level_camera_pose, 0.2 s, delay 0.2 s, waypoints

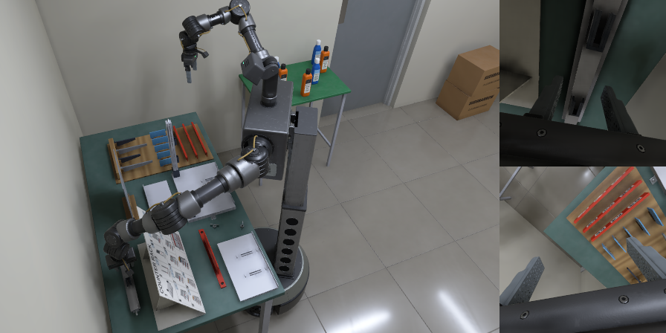R -267 1172 1804, 0 100 0, -13 0 -99, 110. L -486 1527 888, -9 98 20, -92 0 -40, 52. Base. Camera 2428, 2 72 70, 100 -3 0
R433793701500600500487500401110 L379882472491598520408500460052 B500500500

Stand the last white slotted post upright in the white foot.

L378890472491598519408499461052 B500500499
